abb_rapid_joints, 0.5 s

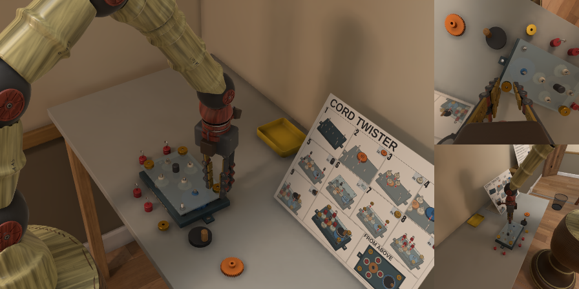R joints -16 17 36 94 0 32 166, 544 147 68, 1 0 -100, -49 87 0, 32. Torso joints 247. Base. Camera 42 -740 1034, 38 67 -64, 87 -50 -1
MoveAbsJ [-15.8,16.6,36.4,94.2,0.4,31.9,165.8], vmax, fine, tool0;
g_MoveTo 32.1;
Set_torso [247.0];
Set_base [0.0,0.0,0.0];

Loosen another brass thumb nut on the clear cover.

MoveAbsJ [-15.8,16.6,36.4,94.2,0.2,31.9,166.0], vmax, fine, tool0;
g_MoveTo 0.1;
Set_base [0.1,0.1,0.0];
